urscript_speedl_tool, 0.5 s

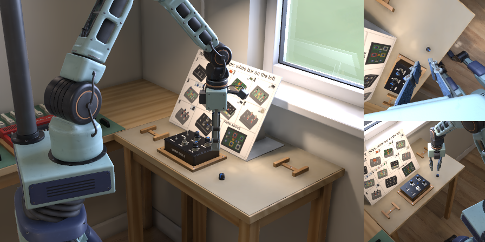R 102 728 1489, 0 100 1, -7 1 -100, 28. Base. Camera 1650, 0 41 91, 100 0 0

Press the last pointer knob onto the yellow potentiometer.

speedl(in_tool([0.036, 0.037, 0.077, 0.00, 0.00, 1.23]), a=5)
rq_move(203)
set_base([0.000, 0.000, 0.000])
